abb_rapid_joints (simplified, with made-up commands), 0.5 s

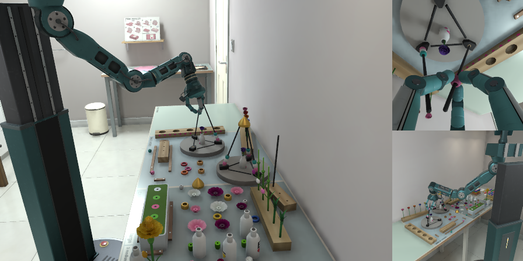R joints -60 41 67 -30 -100 -81, 387 467 187, 0 31 -95, -75 63 21, 11, tips 0 -14 153, 9 5 153, -14 8 153. Torso joints 775. Base. Camera 951 -783 620, -39 85 -36, 91 41 -3
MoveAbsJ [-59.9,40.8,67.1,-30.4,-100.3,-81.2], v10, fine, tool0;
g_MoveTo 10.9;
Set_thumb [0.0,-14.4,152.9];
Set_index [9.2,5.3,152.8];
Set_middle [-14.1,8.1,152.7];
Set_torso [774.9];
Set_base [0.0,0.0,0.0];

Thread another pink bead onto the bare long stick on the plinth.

MoveAbsJ [-66.7,33.1,66.5,-40.3,-90.7,-64.1], v150, fine, tool0;
g_MoveTo 8.0;
Set_thumb [0.0,-14.7,152.7];
Set_index [10.2,5.6,153.1];
Set_middle [-10.6,6.5,152.7];
